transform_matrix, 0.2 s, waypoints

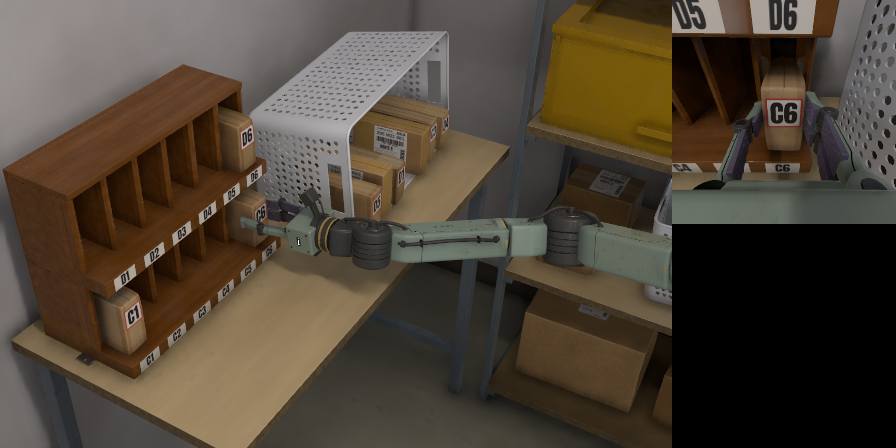R 1044 69 88, 99 0 -12, 0 -100 0, 46. Base. Camera 229 1133 1037, 42 -69 -59, -85 -52 1
matrix: 0.118 -0.002 0.993 1.044 0.002 -1.000 -0.002 0.069 0.993 0.002 -0.118 0.088; gripper: 0.046
base: 0.000 0.000 0.000

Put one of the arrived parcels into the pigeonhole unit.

matrix: 0.113 -0.003 0.994 1.044 0.003 -1.000 -0.003 0.069 0.994 0.004 -0.112 0.088; gripper: 0.037
